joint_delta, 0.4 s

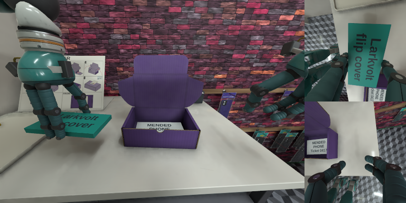R joints 63 84 -53 127 -100 66 -32, 432 -242 140, 32 21 -92, 8 -98 -20, 46, tips 0 -32 145, 12 31 146, -12 31 147. L joints 84 71 -75 115 -83 84 61, 387 224 114, -11 0 -99, 99 -3 -11, 79, tips 0 72 146, 12 -24 158, -12 -24 158. Torso joints 480. Base. Camera 201 6 250, 92 6 -39, 7 -100 0

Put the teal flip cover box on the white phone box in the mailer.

R500501500500501499500501t500500500i500500500m500500499 L545344503418500523602485t500488504i500506499m500505500 B500500500
